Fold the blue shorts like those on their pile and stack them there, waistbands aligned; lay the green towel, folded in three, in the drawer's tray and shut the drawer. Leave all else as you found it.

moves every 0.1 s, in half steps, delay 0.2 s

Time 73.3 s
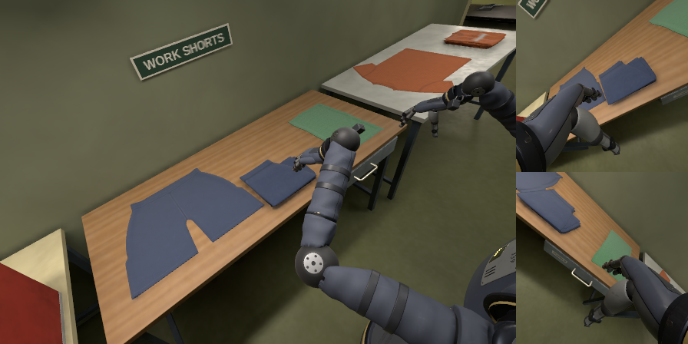C543 R629647445500600500433500574096t515488623i521606624m504606625r487607622l472604602e708647411 L526645400500600500567500426096t515512623i521394624m504394625r487393622l472396602e512628313

B568503541
B568503541
B566502539
B562502537
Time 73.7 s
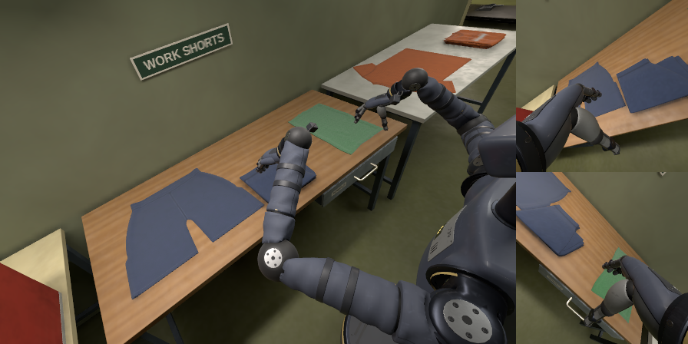C543 R591647463500600500424500565096t515488623i521606624m504606625r487607622l472604602e672647439 L493646405500600500576500435096t515512623i521394624m504394625r487393622l472396602e490628317

B557502535
B550502531
B541501524
L504496498 B531501517
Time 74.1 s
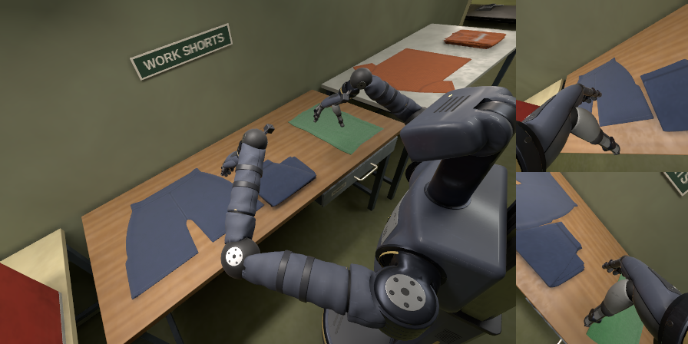C543 R552647476500600500417500556096t515488623i521606624m504606625r487607622l472604602e637647461 L462646407500600500583500444096t515512623i521394624m504394625r487393622l472396602e470628319

R508496498 L508496500 B520501512
B509500506
hold
R506498496
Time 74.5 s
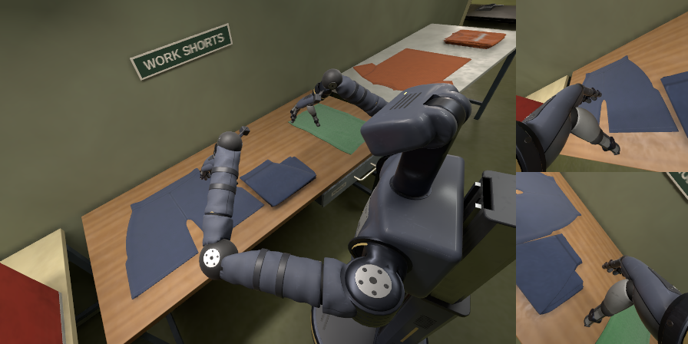C543 R531647481501600500414501551096t515488623i521606624m504606625r487607622l472604602e617647471 L445646407500600500586500449096t515512623i521394624m504394625r487393622l472396602e458628320

hold
L498500500
hold
hold
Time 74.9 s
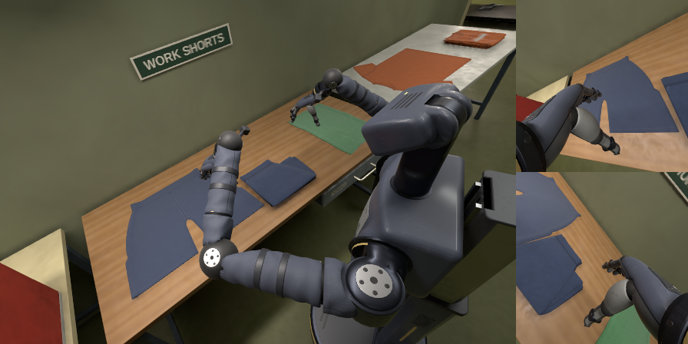C543 R532647481500600500414500551096t515488623i521606624m504606625r487607622l472604602e617647471 L446646407500600500586500449096t515512623i521394624m504394625r487393622l472396602e458628320

hold
hold
hold
hold
